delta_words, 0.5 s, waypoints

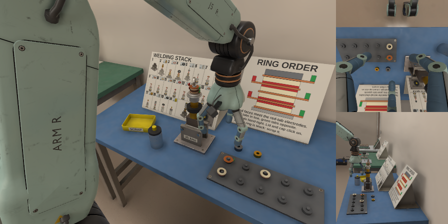R 128 363 421, 0 100 0, -44 1 90, 92, tips 0 -59 147, 44 26 146, -45 26 147. Base. Camera 559, -5 57 82, 100 8 0

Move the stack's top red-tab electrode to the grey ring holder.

R left 21 up 98 away 56 tipaway 0 close 41t500518496i480488487m520488486 B500500500
